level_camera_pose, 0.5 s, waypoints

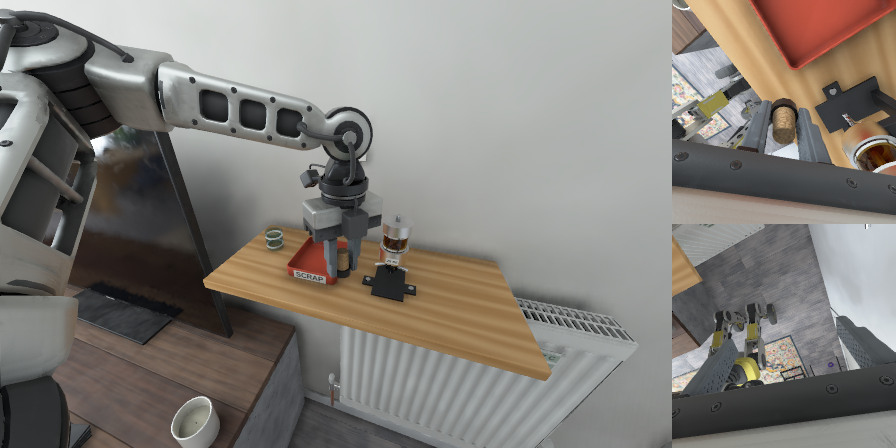R 486 -29 -10, 0 100 0, 88 0 -47, 110. L 11 241 304, 0 100 0, 89 0 45, 28. Base. Head 28 28. Camera 1270, 0 47 88, 100 0 0
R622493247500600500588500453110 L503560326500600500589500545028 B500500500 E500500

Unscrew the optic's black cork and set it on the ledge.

L502576326500600500590500543000 E499500
